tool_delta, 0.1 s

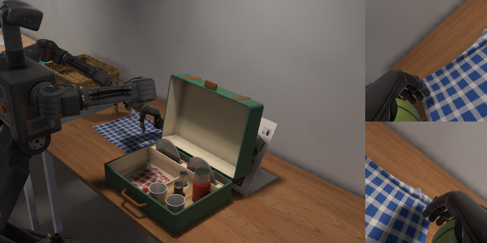R -145 959 1794, -1 100 0, 77 1 63, 50, tips 15 14 124, 21 79 126, 4 79 125, -13 79 122, -28 82 109. L -290 957 1972, 0 100 1, -77 0 -64, 50, tips 15 -14 125, 21 -79 126, 4 -79 125, -13 -80 122, -27 -82 109. Base. Camera 1021, 0 46 89, 100 -1 0

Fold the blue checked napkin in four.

R500499511500500499499t500500500i500499500m500500500r500500500l499500500 L501500511500500500501t500500500i500499500m500500500r500500500l500500500 B500500500
